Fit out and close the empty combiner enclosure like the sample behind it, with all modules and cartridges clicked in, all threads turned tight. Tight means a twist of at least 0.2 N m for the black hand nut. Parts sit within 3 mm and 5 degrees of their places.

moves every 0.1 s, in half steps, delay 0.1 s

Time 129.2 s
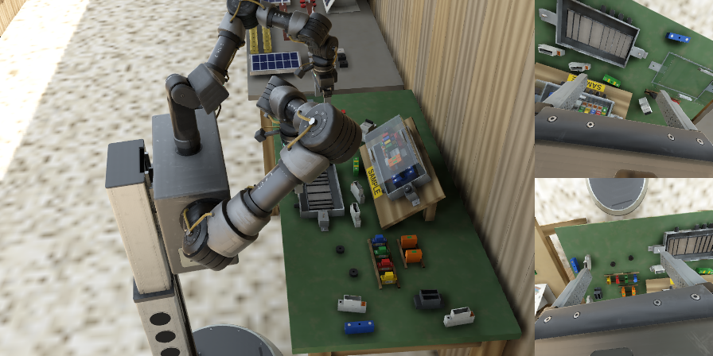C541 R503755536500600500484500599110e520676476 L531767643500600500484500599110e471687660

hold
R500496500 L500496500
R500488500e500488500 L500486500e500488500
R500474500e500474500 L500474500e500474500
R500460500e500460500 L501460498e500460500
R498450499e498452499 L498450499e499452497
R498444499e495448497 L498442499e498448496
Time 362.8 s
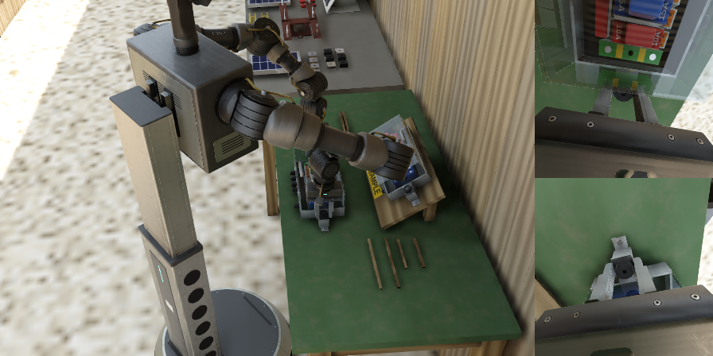C541 R527830574500600500400500499031e566740532 L524830656500600500400500502032e482720677

R500476500498396499500e517462522 L501476503500394500500
R499478497498382499500e510474514 L498478503500380500500
R499484494498380499500e509482505 L497486505500380500500
R501492491500380500500e504488498 L500492507500380500500
R500498493500382500500e504490498 L500498507500380500500
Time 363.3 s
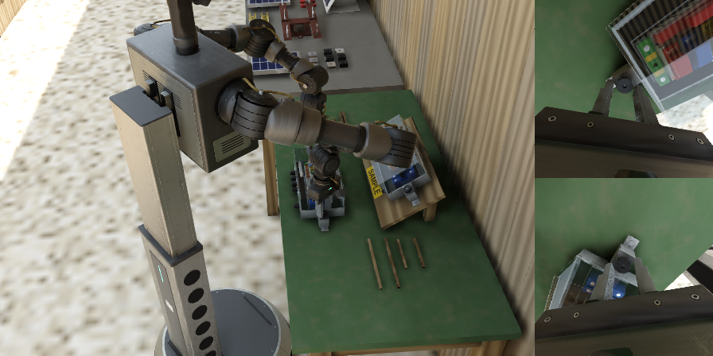C541 R527825573500600500439500421031e569733536 L524825657500600500437500423032e479723682

R500500496500382500500 L500500504500380500500
R500500500500380500500 L499502502500380500500
R500500500498380499500 L500500500500380500500
R499500502498380499500 L499500497500380500500
R499500506500380500500 L500500493500380500500e499514494
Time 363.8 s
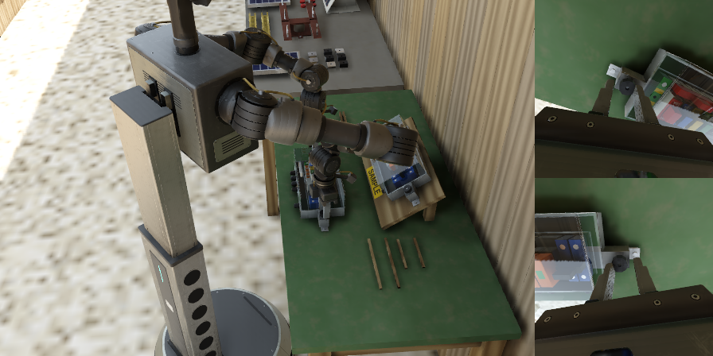C541 R527825573500600500535500406031e570731536 L524825657500600499534499406032e475731684

R500504507500390500500 L501504491500390500500
R500510507500406500500 L501508491500406500500
R500516504500416500500 L499518494500418500500
R499522502500422500500 L501522498500426500500
R500518500500430500500 L500520500500432500500
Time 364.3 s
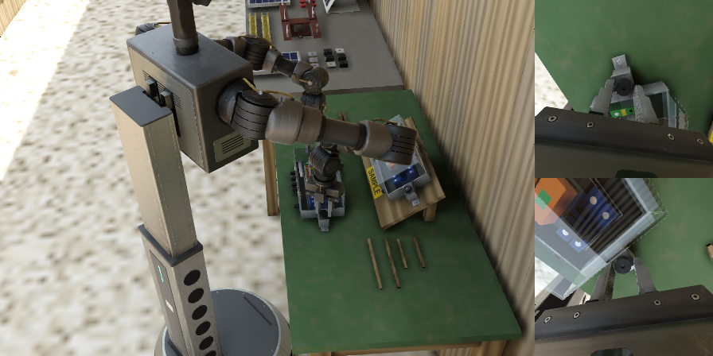C541 R527827574500600500594500465031e569732538 L524827656500600500593500463032e474736682

R500510500500442500500 L500510500500444500500e504504493
R500502500500460500469 L500502500500460500468e506492499
R500500500500480500500
hold
hold
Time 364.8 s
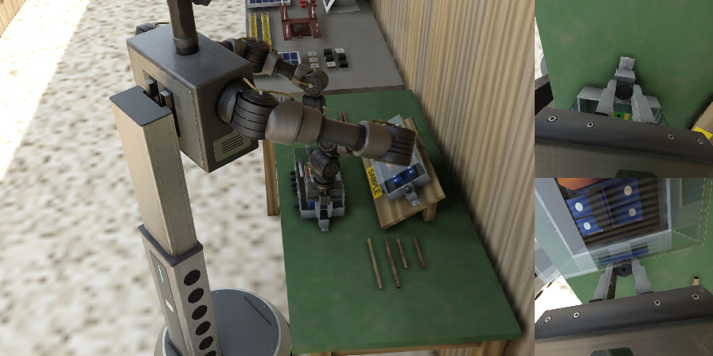C541 R527829574500600500600500501024e569733538 L524829656500600500600500498025e474738681

hold
L500500500500500500500
R502500501501526498500 L500500500500524500500
R502500501501568498500 L500500500500566500500
R502500501501604498500 L500500500500602500500
R502500501501618498500 L500500500500614500500
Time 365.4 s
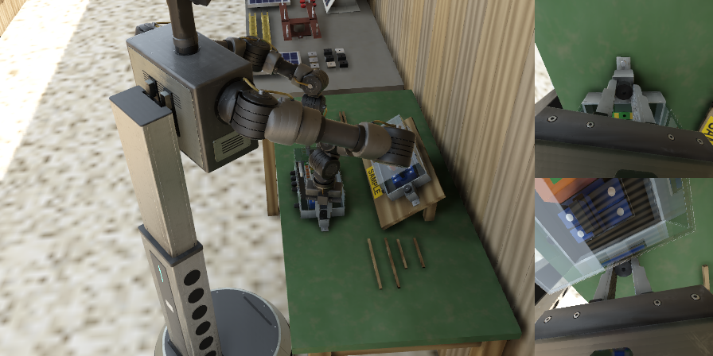C541 R526829574500600500596500473024e569734537 L524829656500600500595500470025e474736681

R502500501501622498500 L500500500500616500500
R503500499501622498500e499506494 L500500500501616498500
R504500500500622500500 L500500500501616498500
R504500500500620500500 L500500500500614500500
R506500499500620500500 L501500498500616500500
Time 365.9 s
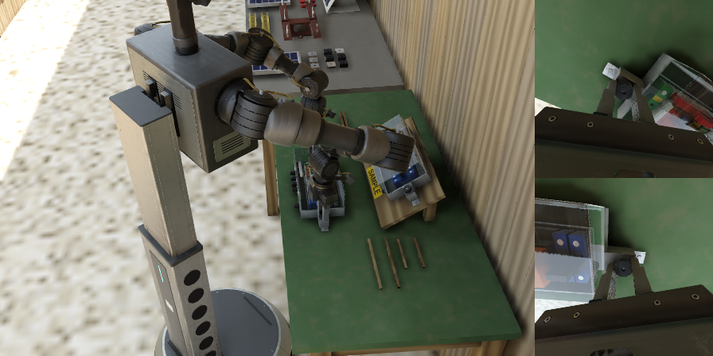C541 R526829574500600500526500404024e568736536 L524829656500600500527500404024e477730681

R504500498500620500500 L501500498500616500500e517462492
R504500498500622500500 L501500498500618500500
R504500498500620500500e499504494 L501500498500616500500
R505500496500620500500 L501500498500614500500e510480492
R505500496500620500500 L501500498500616500500e506490494
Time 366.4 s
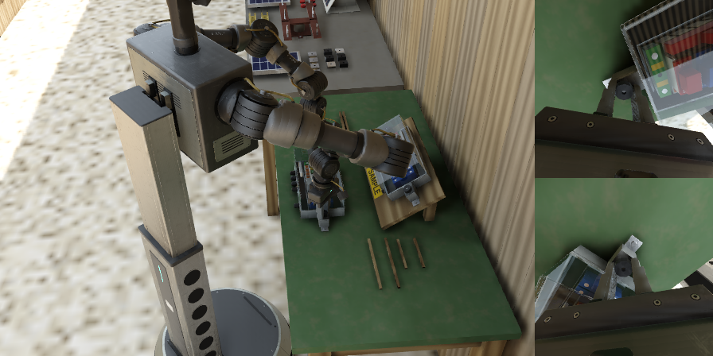C541 R526829575500600500432500427024e567738534 L524829656500600500435500424024e481721679

R503500495500622500500 L501500498500616500500e501500498
R503500495500620500500e502494504 L501500498500616500500e499498497
R503500495500610500500 L501500498500606500500
R501500494500592500500e502492504 L499500497500590500500
R501500494500564500500 L499500497500564500500
